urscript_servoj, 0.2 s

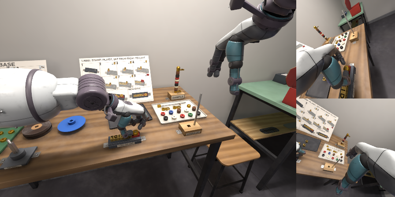R joints 136 58 -67 122 -102 97 -120, 658 -217 283, 0 0 -100, 100 0 0, 119, tips 21 -14 152, 30 130 154, 6 130 155. L joints 133 53 -98 122 74 -50 30, 676 69 44, 4 -4 -100, -69 72 -5, 13, tips 24 -34 133, 26 -81 136, 9 -54 93. Torso joints 288. Camera 267 3 424, 88 2 -48, 3 -100 0
servoj([2.3739, 1.0175, -1.1715, 2.1251, -1.7785, 1.6898, -2.0950]) # right
rq_move(0) # right
set_thumb([0.021, -0.014, 0.152]) # right
set_index([0.030, 0.130, 0.154]) # right
set_middle([0.006, 0.130, 0.155]) # right
servoj([2.3222, 0.9273, -1.7080, 2.1360, 1.2853, -0.8692, 0.5308]) # left
rq_move(228) # left
set_thumb([0.024, -0.034, 0.133]) # left
set_index([0.026, -0.081, 0.136]) # left
set_middle([0.009, -0.054, 0.093]) # left
set_torso([0.288])

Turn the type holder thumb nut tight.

servoj([2.3756, 1.0178, -1.1702, 2.1243, -1.7771, 1.6910, -2.0961]) # right
servoj([2.3035, 0.8979, -1.6784, 2.2084, 1.0429, -1.0691, 0.9905]) # left
rq_move(227) # left
set_thumb([0.024, -0.035, 0.133]) # left
set_middle([0.009, -0.054, 0.092]) # left
set_torso([0.287])
